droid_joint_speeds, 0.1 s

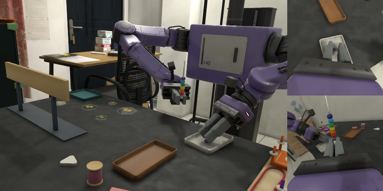R joints 100 34 50 130 -58 67 110, 458 45 85, 68 73 0, 73 -68 0, 9. L joints 129 63 35 130 32 35 58, 517 181 30, 66 -35 -66, -47 -88 0, 20. Torso joints 585. Camera 1087 475 320, -70 -66 -29, -70 72 4

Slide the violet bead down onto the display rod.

[0.00, 0.01, 0.00, 0.00, -0.01, -0.01, 0.01, 1.00, -0.05, -0.03, 0.03, -0.03, -0.04, -0.01, 0.04, 0.79, 0.000]
